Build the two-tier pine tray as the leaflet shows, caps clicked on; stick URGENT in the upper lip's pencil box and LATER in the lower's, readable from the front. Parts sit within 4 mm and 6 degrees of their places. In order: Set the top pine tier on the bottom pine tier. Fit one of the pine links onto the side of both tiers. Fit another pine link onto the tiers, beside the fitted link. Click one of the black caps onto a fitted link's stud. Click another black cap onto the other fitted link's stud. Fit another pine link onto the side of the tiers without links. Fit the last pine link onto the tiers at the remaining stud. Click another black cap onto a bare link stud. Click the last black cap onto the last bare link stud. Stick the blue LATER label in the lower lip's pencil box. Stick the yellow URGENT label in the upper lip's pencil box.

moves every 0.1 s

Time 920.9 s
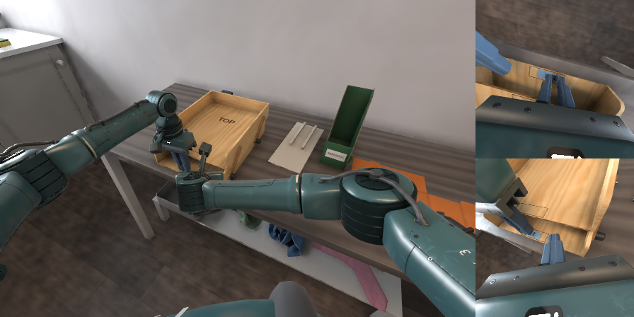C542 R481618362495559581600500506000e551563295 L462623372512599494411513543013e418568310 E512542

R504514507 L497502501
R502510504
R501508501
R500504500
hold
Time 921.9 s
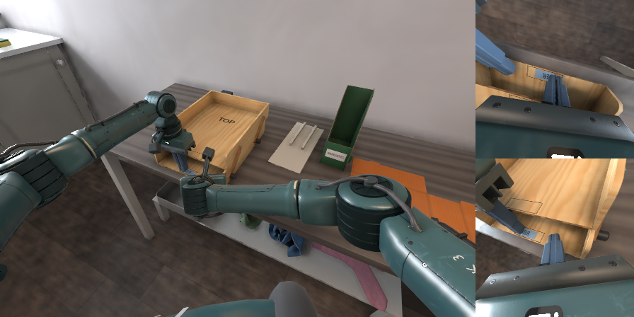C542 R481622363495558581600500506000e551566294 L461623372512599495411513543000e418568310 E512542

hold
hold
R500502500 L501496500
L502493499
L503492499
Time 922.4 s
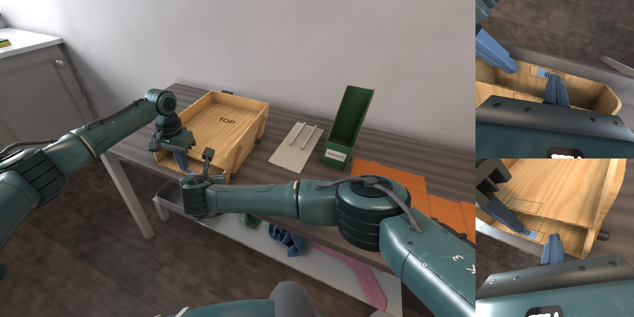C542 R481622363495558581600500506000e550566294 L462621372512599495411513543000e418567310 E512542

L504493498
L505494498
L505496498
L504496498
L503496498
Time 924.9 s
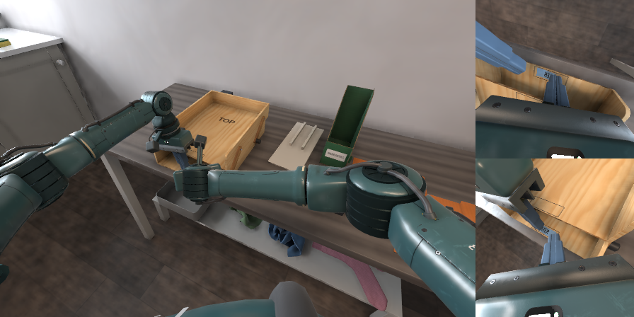C542 R475616361480565573597500526000e553561296 L463622371521597490412523542000e418569310 E512542

hold
hold
hold
R498505507 L501500501
R495510514499500499500
R493512515
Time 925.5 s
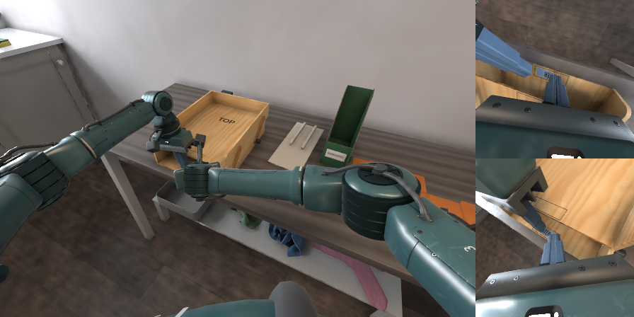C542 R473618365479566573596500528000e550561295 L464622371521597490412523542000e418569310 E512542

R494510513500499500500 L500500500
R496509509
R498508504
R500508501
R500509500499500500500
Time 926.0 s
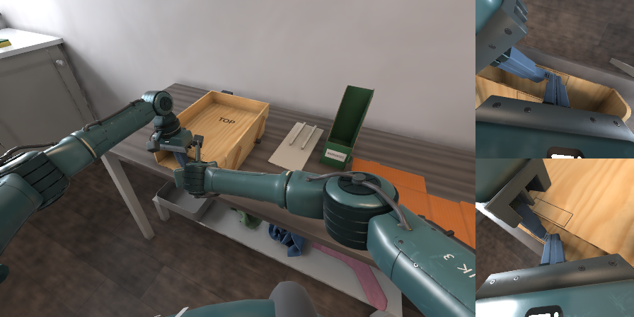C542 R471622369479565573596500529000e545564294 L464622372521597491412523542000e418569310 E512542

hold
R501510499
hold
hold
R502507499
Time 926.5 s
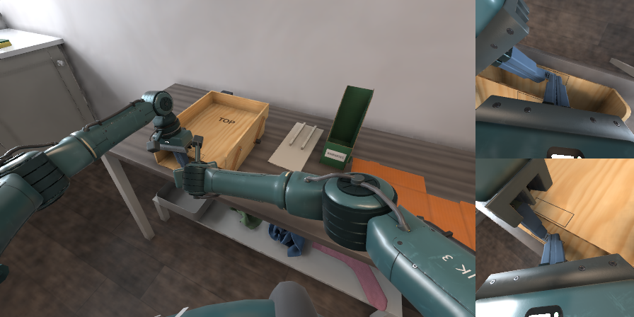C542 R471622369478564573596500529000e545564294 L464622372521597491412523542000e418569310 E512542

R502504499 L500501500499500500513
hold
hold
hold
L499500501
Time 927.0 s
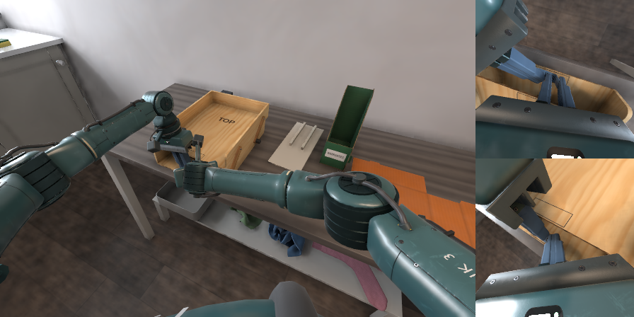C542 R471622369479565573596500529000e545564294 L464622371521597490412523542013e419569310 E512542

L496501503501500502500
L493501504503500505500
L491502505503500506500
R500503500 L492502504503500506500
R500500500 L495501503
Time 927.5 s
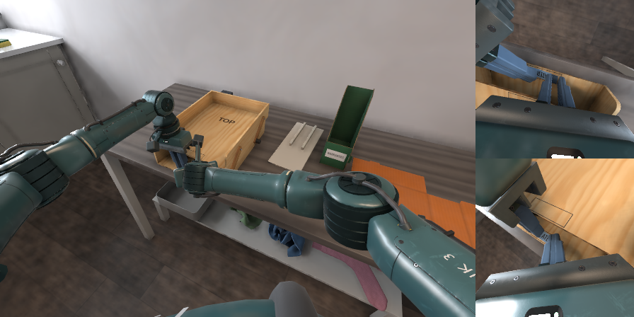C542 R471622369479565573596500529000e545564294 L461623373514599493411515543013e418568310 E512542

R501495498
R506485491e515487507
R513475482
R518472476
R519473474
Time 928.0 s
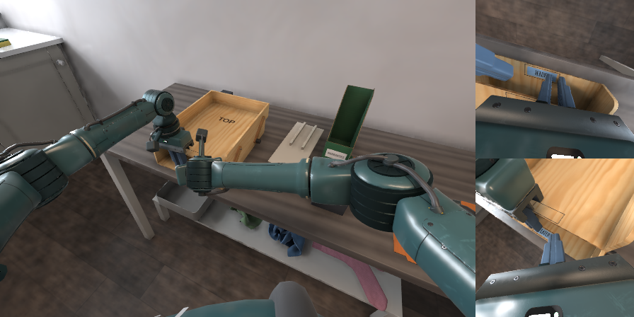C542 R476613362479566572596500529000e556557297 L460622373512599494411513543013e418568310 E512542

R512484483
R504495494
hold
hold
R505484495
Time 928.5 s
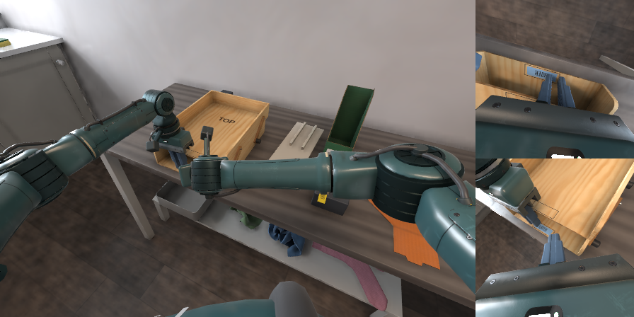C542 R480609357479566572596500529000e561555298 L460623373512599494411513543013e418568310 E512542

R510467490
R519454490e525472502
R528449491e534468499 L501500500500500501500
R538450492e541468495 L504500498501500503500e501497501
R545455493e546472490 L507501495503500505500
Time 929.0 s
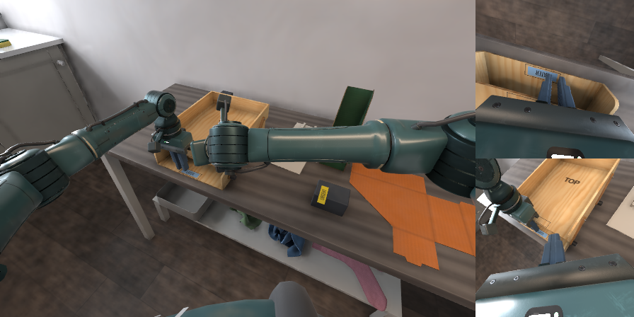C542 R492586352479566572596500529000e577541297 L461623373510599495411511543013e419568310 E512542

R551461493e551476484 L508502495504500507500
R555467492e551479479 L508501496503500507500
R559471492 L506502497502500504500
R559472492 L501505499
R558471491 L499506500
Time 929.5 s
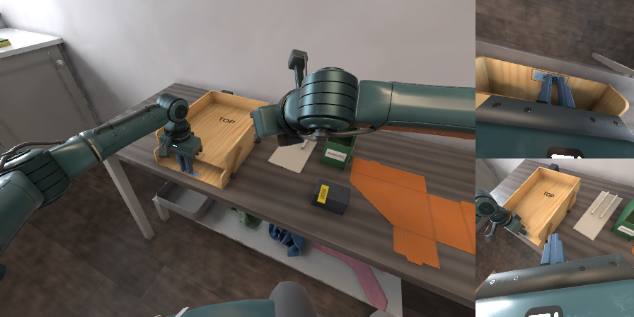C542 R519568348479566572596500529000e605530285 L464624371501600500410501544013e419568310 E512542

R557469491 L500505500
R552470493499501500500e536488462
R544472495 L500505500
R524484497 L500505500501500502500
R508495500500500500500 L500505500502500504500
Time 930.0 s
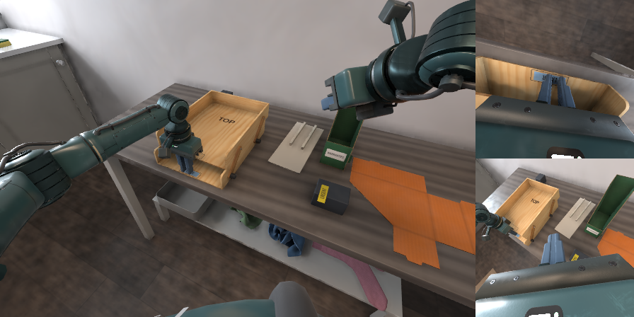C542 R546552344479566572596500528000e622525268 L464624371500600500410500543013e419568311 E512542

L500505500501500503500
hold
L499501500
L499497500
L499496500
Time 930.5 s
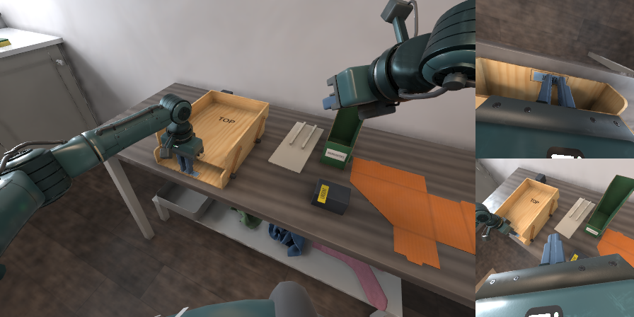C542 R547552344479566572596500528000e622525267 L464623371497600502410496543013e420568311 E512542

hold
hold
hold
L499487499
L499473498
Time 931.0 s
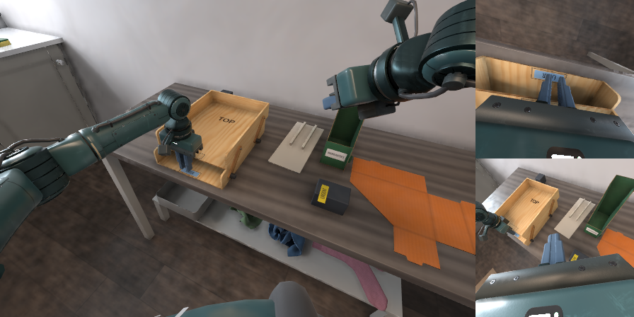C542 R547552344479566572596500528000e622525267 L463621371497600502410496543013e419567311 E512542

L499467497
L500468496
R500500500 L504468493503495499500
L510469488506489497500
L519478477509484494500e484498492
